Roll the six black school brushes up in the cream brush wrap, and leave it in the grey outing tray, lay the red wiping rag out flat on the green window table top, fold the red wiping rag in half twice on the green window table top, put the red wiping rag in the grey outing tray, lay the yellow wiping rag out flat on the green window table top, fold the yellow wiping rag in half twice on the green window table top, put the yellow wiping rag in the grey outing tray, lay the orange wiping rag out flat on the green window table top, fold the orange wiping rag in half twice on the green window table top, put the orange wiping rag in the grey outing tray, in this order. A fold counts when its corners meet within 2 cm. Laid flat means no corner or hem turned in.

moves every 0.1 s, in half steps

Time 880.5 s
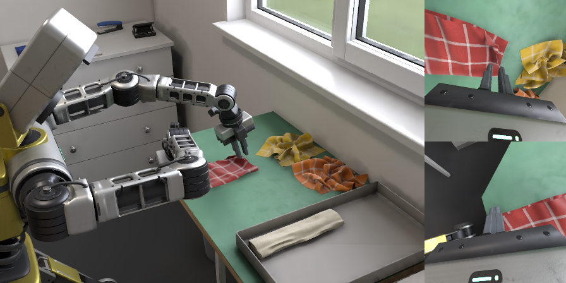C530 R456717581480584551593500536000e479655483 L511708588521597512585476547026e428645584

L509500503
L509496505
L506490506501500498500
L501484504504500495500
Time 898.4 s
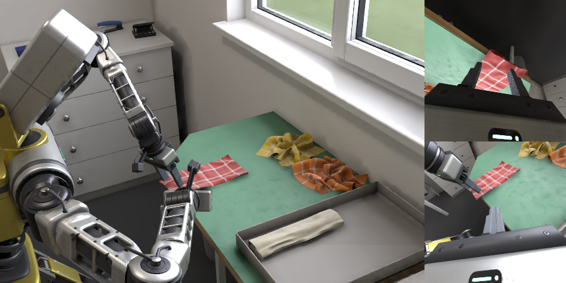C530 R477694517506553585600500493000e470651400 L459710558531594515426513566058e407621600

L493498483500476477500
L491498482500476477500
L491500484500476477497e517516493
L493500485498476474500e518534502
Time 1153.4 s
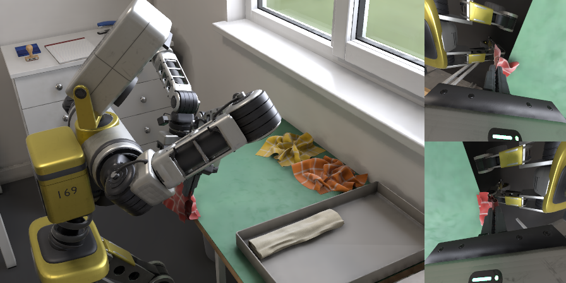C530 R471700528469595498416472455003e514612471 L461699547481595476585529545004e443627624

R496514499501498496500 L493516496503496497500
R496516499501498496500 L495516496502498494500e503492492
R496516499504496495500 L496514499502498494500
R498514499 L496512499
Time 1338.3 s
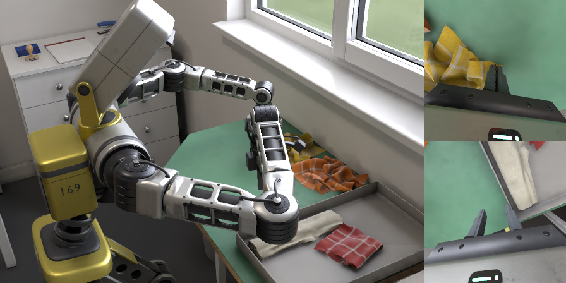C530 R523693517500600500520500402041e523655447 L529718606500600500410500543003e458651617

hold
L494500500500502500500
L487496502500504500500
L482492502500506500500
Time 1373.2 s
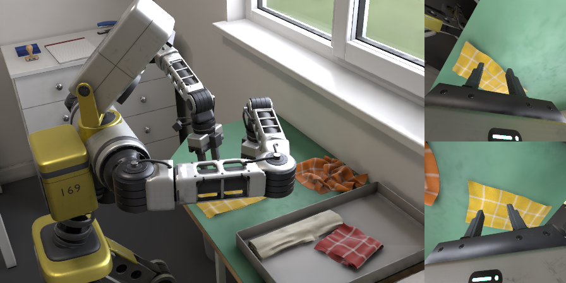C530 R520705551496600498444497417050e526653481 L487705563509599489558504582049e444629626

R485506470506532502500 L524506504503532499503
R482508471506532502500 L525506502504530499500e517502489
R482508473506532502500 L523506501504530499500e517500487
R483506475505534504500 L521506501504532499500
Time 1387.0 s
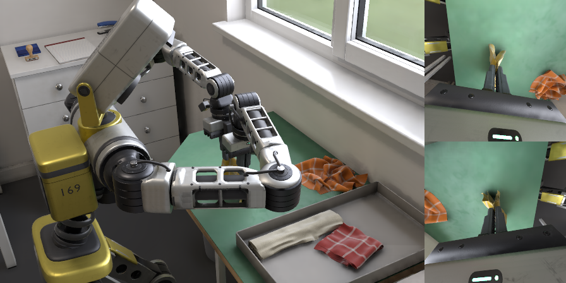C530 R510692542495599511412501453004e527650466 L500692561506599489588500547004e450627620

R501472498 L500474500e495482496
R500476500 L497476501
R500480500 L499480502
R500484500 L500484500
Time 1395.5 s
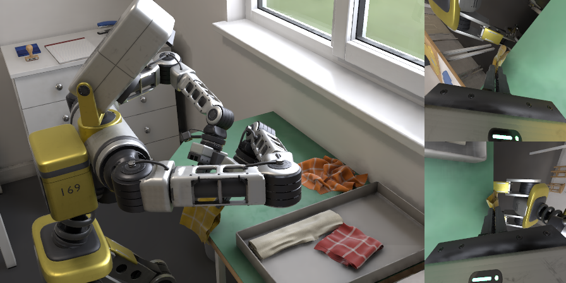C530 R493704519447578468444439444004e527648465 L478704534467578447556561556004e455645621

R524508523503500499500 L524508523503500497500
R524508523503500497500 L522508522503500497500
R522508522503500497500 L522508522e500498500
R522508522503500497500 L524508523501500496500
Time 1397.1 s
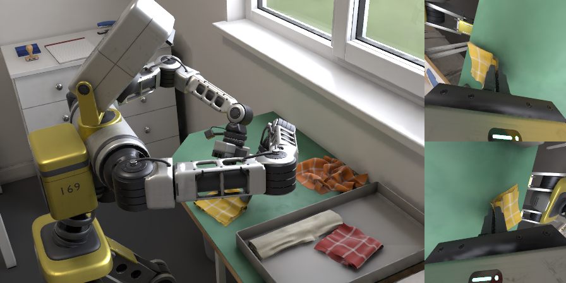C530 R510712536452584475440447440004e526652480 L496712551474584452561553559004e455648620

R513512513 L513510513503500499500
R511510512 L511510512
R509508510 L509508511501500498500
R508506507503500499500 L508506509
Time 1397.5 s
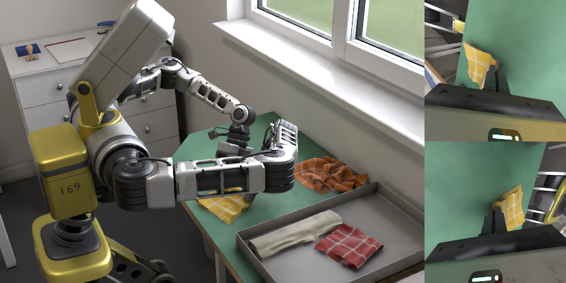C530 R513714539453584475439448440004e525653483 L498715554475585453561552560004e455649620

R505504504 L507504504
L502502501
hold
hold
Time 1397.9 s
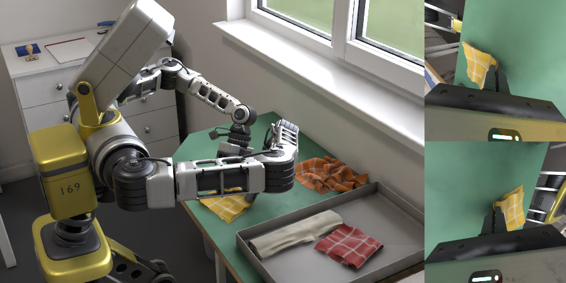C530 R513715539453585476439449439004e525653483 L499715554475585453561551560004e455650620

hold
R497500497500500500514 L497496497500500500514
R494496494500500500529 L494494494500500500529
R492492491 L492492491
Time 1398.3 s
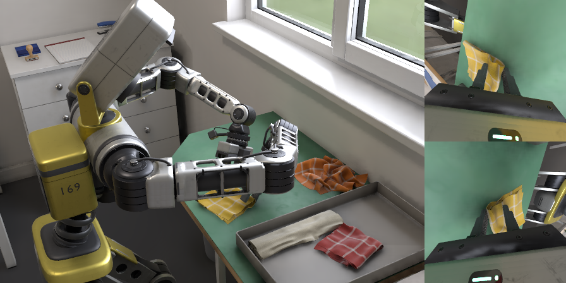C530 R512714538453585475439449439033e526653482 L498714554475585453561551560033e455649620

R491490490500500500511 L491492490500500500511
R491492490 L491492490
R492494493 L492492493
R495496496 L495496496
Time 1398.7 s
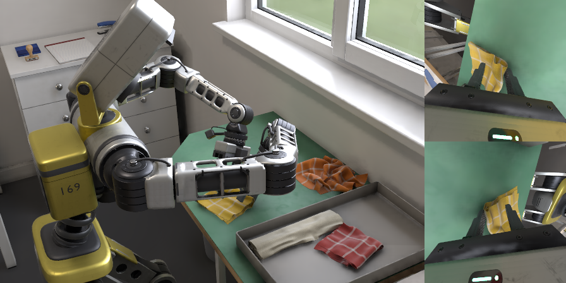C530 R511713536453585475439449440044e526652480 L496713552475585453561551560044e455649621

L498498499
R504496506503500497500 L505496504503500497500
R511492510506500494500 L511492510506500494500
R514490513510500491500 L514490513510500491500
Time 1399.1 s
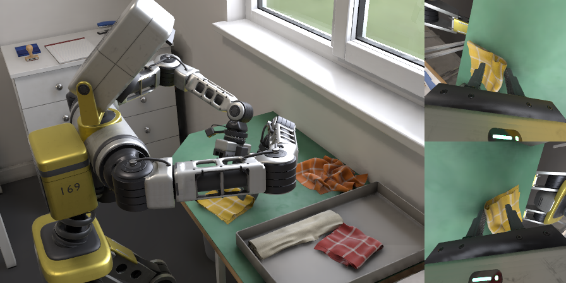C530 R512712538456587478438452438044e526651480 L497711553478587456563547562044e455647621

R514490513510500491500 L514492513510500491500e498476499
R513490513510500491500 L513492513510500491500
R513490513509500492500 L513490513509500492500
R514490513507500492500 L513490513509500492500
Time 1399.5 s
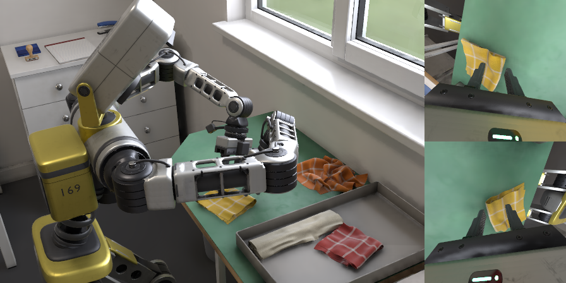C530 R515709541461591484435461435044e526649478 L500709556483591462565539565044e454643621

R514492513508500490500 L514490513508500490500
R512492515510500491500 L513492513508500490500
R511492512509500492500 L513492513509500492500
R508494507 L508494507506500496500
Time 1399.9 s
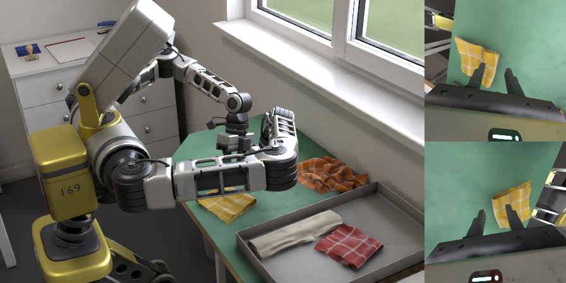C530 R517708543467594490433469433044e526648478 L503708559489594468568531567044e454640620

hold
hold
hold
R503496492503488497500 L496494511503498499500
R505492485508476496497 L492490523507498498500
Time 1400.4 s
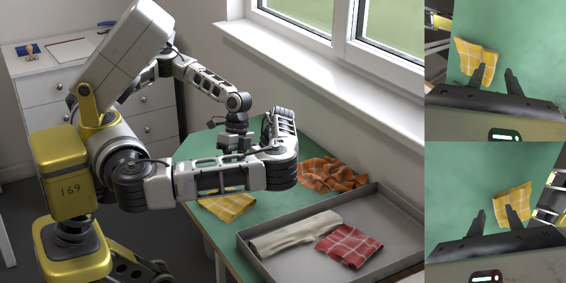C530 R518707543468594489435470431044e526647477 L503707560490594468568530567044e453639621

R505488480508470496500 L491486527509496499500
R503490480508470496497 L491488527509496499500
R500492481508470496500 L488488528509496499500
R498494480507470498500 L488486528507496498500e482478511
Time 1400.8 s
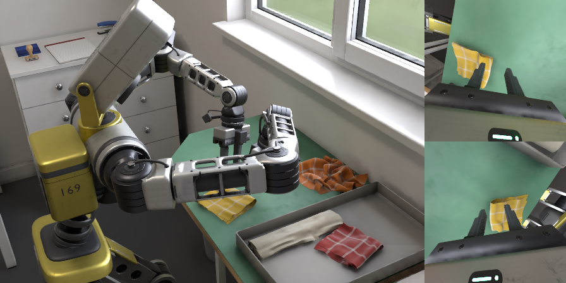C530 R519705539473596489451476416040e527646473 L501704565492596474566524571044e450636623

R496494482508470496500 L487486527507496498500
R495496484508472496496 L487488527507496498497
R493500485508472496500 L485488526507496498500
R491502484506470494500 L486488529505496498500
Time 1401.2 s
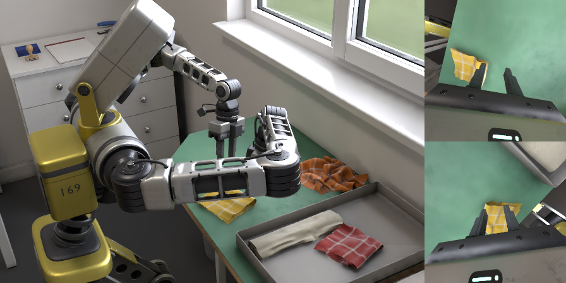C530 R518705535478597489469483406036e527645469 L498702571494598479564520574041e445632626

R487502483506470494500 L484488528503496497500
R485502482509470492496 L484488528503494497500
R482502479509470492500 L484488528503494497500
R478502478506470494500 L482488528503494497500
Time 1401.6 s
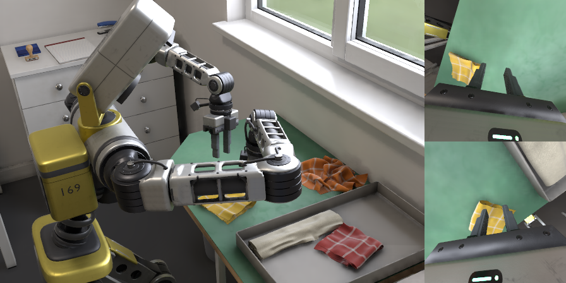C530 R514705531486599491491489401032e527645464 L494699577498598481562516577041e439631630

R475504479506470494500 L482488528503494497500e468486512
R475504481508470494496 L482488528503494497500
R475506481508470494500 L480488527503496497500
R475506481506470494500e497492478 L478488528503496497500
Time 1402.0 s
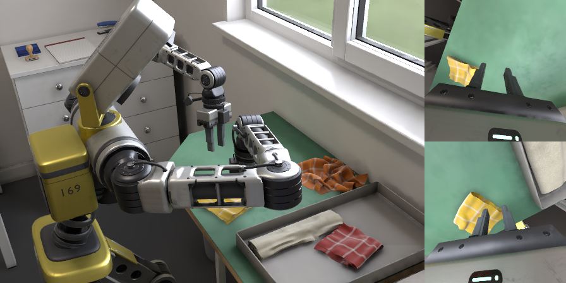C530 R509706527492600494513495401028e526645459 L490696583501599483559513580041e432629633

R475508481506470494500e497492478 L478488528503494497500
R476506483506470494496e498500482 L478488528503494497500
R475508485508470494500 L478490526506494496500
R477508488508470494500 L478490528506494496500
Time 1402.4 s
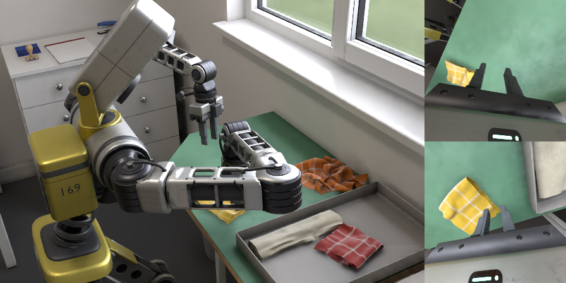C530 R504707523498600498534499406024e526645455 L485694589505599486556509583041e424628636

R479508488504470495500 L476488528503494497500
R482510490501472498497 L475488530503494497500
R482512490500474500500 L474488527503496497500
R482514492500474500500 L474488527503496497500
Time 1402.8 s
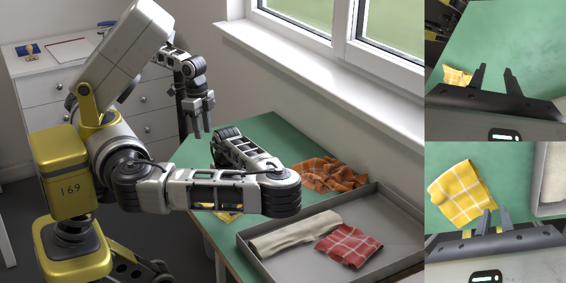C530 R500710521500600500553500415021e525646454 L480692595508599489553505585041e415628638

R482516492500472500500 L473488529503494497500
R484518492500472500500 L473490529503494497500
R486520493499474502500 L471490528503494497500
R485518495500476500497 L472490526503494497500
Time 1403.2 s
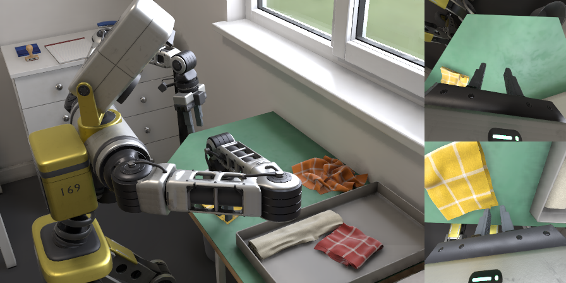C530 R496713519500600500569500428021e525648454 L474689601511599492549502587041e405631640

R491512497500484500497 L483494518
L494498506
hold
hold
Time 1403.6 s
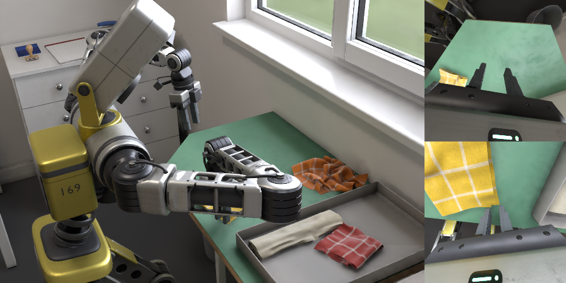C530 R495715519500600500574500433018e525649454 L472688603512599493548501588041e401632640

hold
hold
R500504500
R500510500
R500514500
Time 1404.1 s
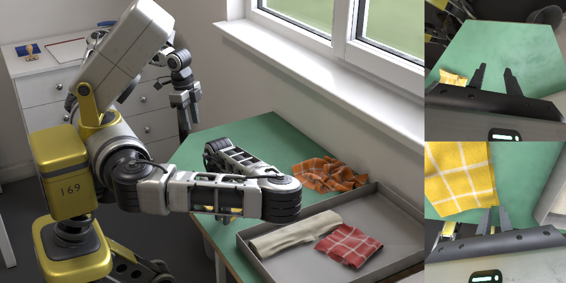C530 R495716519500600500574500433018e525650454 L472688603512599493548501588041e401632640

R500512500
R500510500
R500506500
R500504500
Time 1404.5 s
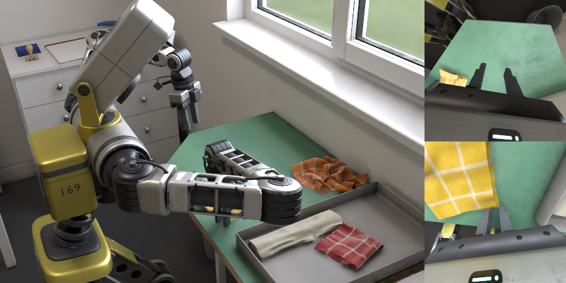C530 R495718519500600500574500433018e525651454 L472688603512599493548501588041e401632640

R500504500500500500497
hold
R501502496500500500497
hold
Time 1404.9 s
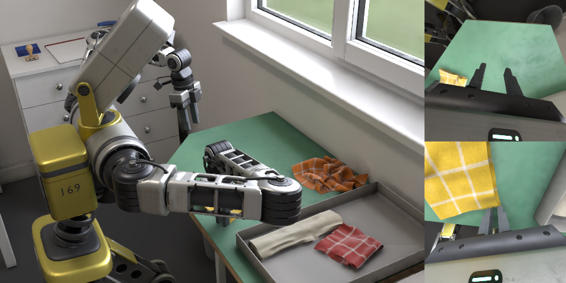C530 R495718519500600501574501433012e525651454 L472688603512599493548501588041e401632640

R501502496
R501502496
hold
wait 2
R500498500
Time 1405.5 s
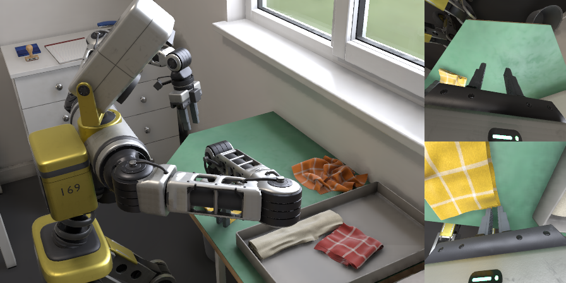C530 R495718518500600501574501433012e525651453 L472688603512599492548501588041e401632640

R500494500499500502506
R502494501502500505500
R502494501506500506500
hold
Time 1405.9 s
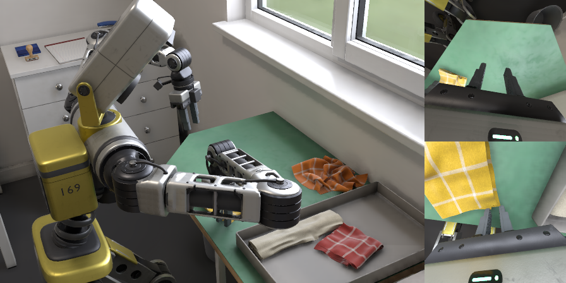C530 R496717518497600503574504433018e525651451 L472688603512599492548501588041e401632640

R498502499501500503500
R498506499
R501506498
R500506500
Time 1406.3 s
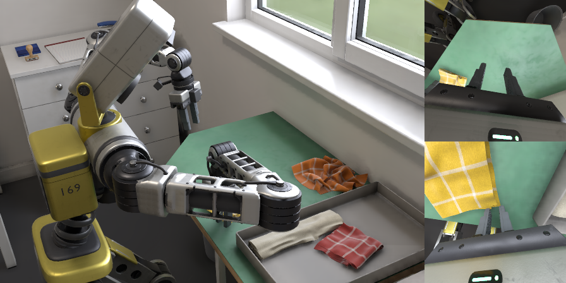C530 R496717518496600503574505433018e525651450 L472688603512599493548501588041e401632640

R500506500
R500504500
hold
R500504500500500500497
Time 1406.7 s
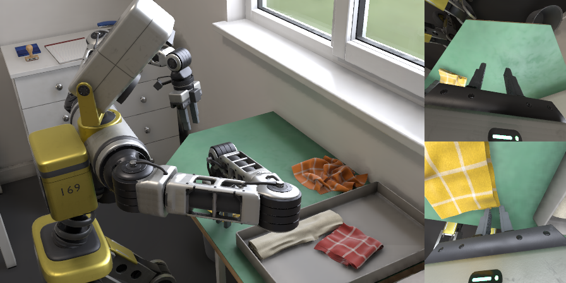C530 R495718518496600504574505433016e525652450 L472688603512599493548501588041e401632640

hold
hold
hold
R501504498500500500496
hold
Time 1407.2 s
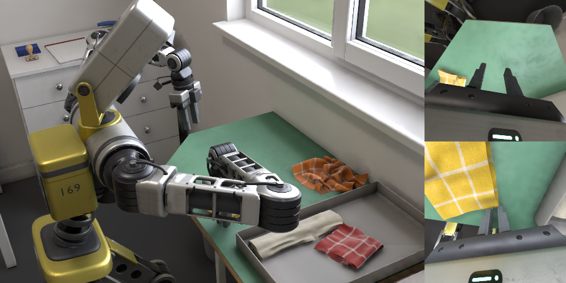C530 R496718518496600504574506433012e524652450 L472688603512599492548501588041e401632640

hold
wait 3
R501498498e501490504
R501492498498500499504 Le499492497
R500484500498502499500
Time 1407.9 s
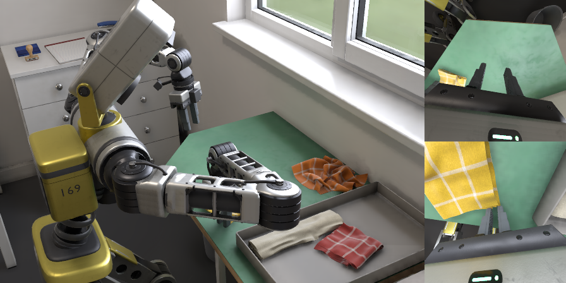C530 R496717518496600503574505433016e525650450 L472688603512599492548501588041e401631640

R499478502499504497509
R499476504497508497500
R497474508495512496510
R499476510497514497500
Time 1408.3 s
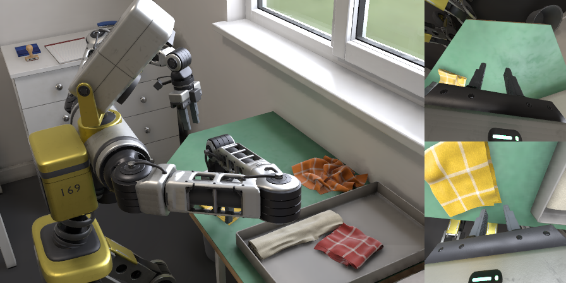C530 R495712519499600502570502429035e525647453 L472688603512599492548501588041e401631640

R499480510497514497500
hold
R499496502
hold
hold
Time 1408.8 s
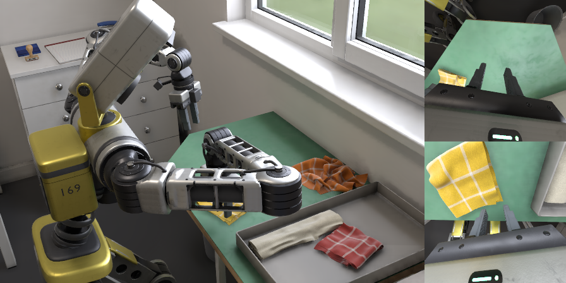C530 R495709520500600500565500424035e526646455 L472688603512599493548501588041e401631640

R500498506500498500503
R501498515500496500505
R501496522500494500500
R502496526500494500500
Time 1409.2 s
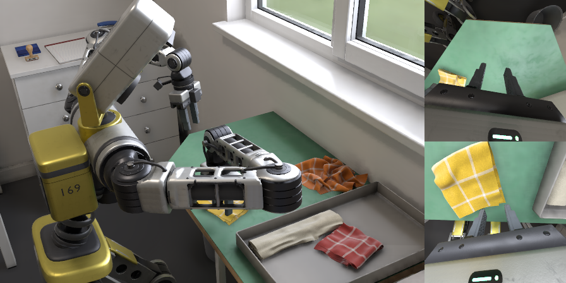C530 R495709523500600500567500426040e526645458 L472688603512599493548501588041e401631640

R502496530500496500500
R503498535500496500505
R501502534500494500500
R502506532500494500500
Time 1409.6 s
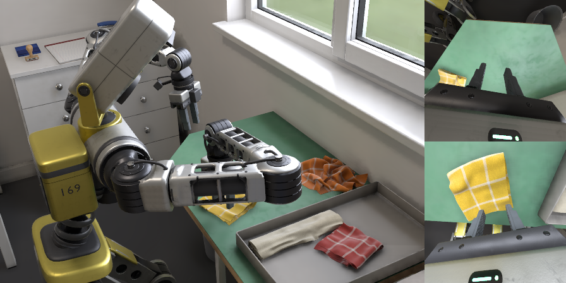C530 R495709530500600500570500429045e527645465 L472688603512599493548501588041e401631640

R502512526500494500500
R501516522502494501505
R500518513502494501500
R500518506500496500500
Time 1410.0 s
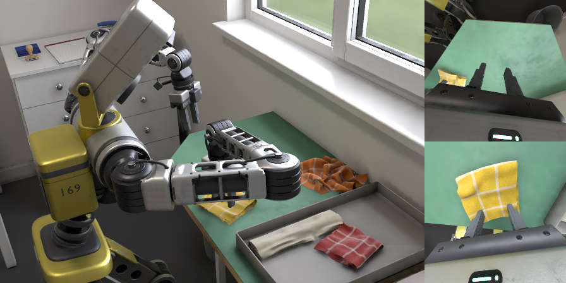C530 R496712534500600500573500432050e527647470 L472688603512599493548501588041e401631640

R499520502
R500522500
R501522498
R500520500
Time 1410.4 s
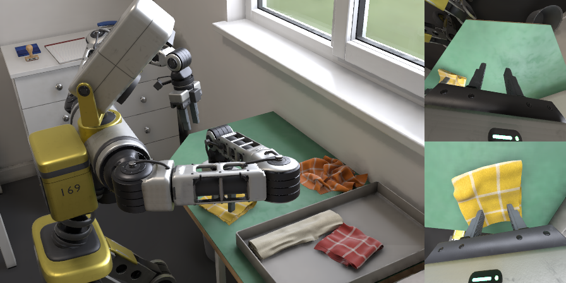C530 R496716534500600500574500432050e527650470 L472688603512599493548501588041e401631640

hold
R500504500
R500502500500500500497
R498502499500502500496
